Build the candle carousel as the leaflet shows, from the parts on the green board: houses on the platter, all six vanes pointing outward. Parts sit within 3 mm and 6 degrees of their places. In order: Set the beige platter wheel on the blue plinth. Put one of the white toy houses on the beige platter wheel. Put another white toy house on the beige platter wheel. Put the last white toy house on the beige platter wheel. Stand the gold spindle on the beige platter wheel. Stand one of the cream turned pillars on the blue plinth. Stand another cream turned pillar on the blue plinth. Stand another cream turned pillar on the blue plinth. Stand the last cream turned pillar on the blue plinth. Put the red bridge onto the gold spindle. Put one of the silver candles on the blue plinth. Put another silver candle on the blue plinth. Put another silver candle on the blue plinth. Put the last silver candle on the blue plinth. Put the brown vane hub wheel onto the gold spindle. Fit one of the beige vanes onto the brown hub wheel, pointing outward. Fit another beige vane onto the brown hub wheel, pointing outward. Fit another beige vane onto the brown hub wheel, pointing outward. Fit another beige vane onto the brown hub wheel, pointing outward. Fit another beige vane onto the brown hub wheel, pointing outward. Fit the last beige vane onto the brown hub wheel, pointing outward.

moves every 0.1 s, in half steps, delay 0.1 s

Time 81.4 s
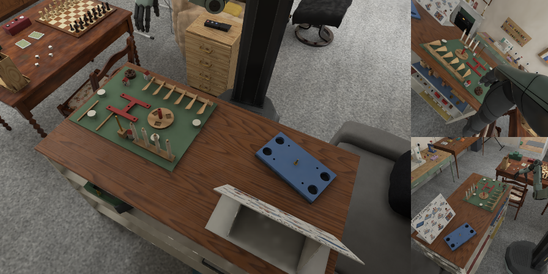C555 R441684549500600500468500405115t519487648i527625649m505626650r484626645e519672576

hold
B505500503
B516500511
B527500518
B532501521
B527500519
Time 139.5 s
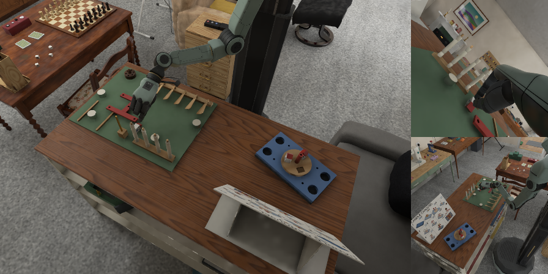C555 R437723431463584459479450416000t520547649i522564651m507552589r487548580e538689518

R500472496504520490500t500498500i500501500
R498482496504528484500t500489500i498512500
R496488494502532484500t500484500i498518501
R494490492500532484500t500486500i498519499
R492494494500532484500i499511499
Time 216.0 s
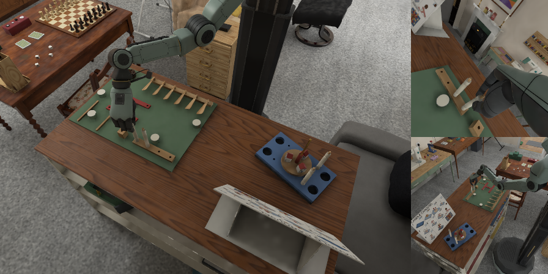C555 R433710407500600500494500400002t519540648i521571650m508552585r487549575e501655486

Ri501492498m500500496r500501497
R500498500
R500484500m500500496r500501497
R504466500
R522454500m500501497r500501497
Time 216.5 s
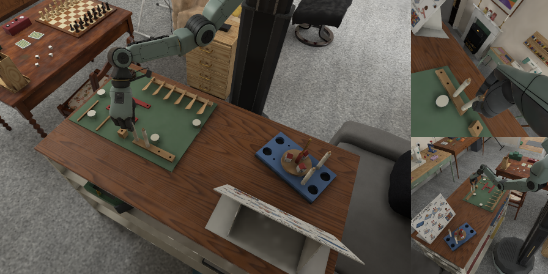C555 R433707407500600500494500400002t519540648i521570650m508552579r487550570e501655486

R542452500
R562452499
R576452497m500501499r500501499
R590464491500498498500
R602478485
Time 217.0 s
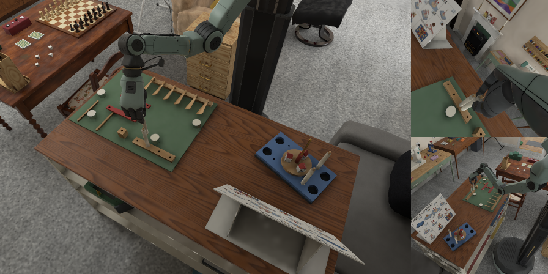C555 R448694407499600500494500400003t519540648i521570650m508554576r487551568e509663487

R608492481502498498500
R608502479502498498500
R608506477
R606508479502498498500
R606508479
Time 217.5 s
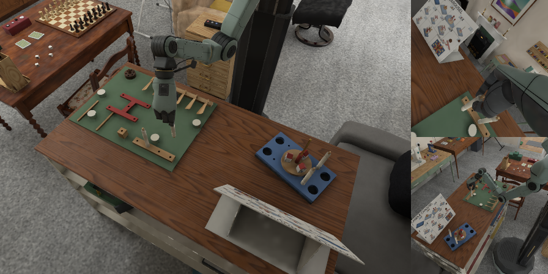C555 R478693402499600500495500400003t519540648i521570650m508554576r486551567e525674488

R608506479500498498500
R608506479
R606508481500498500500
R606508481
R606506479500498498500
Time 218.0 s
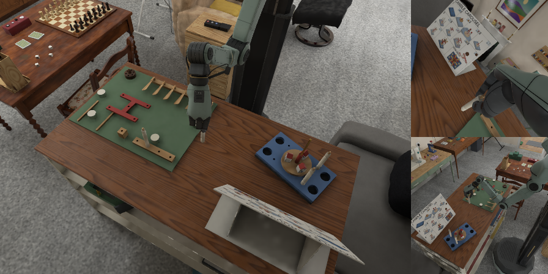C555 R507695396499600500497500400003t519540648i521570650m508554576r486551567e541682489

R606506479500496498500
R606506481
R606506481t503508498i501493498
R606506481500498500500
R606506481500496500500
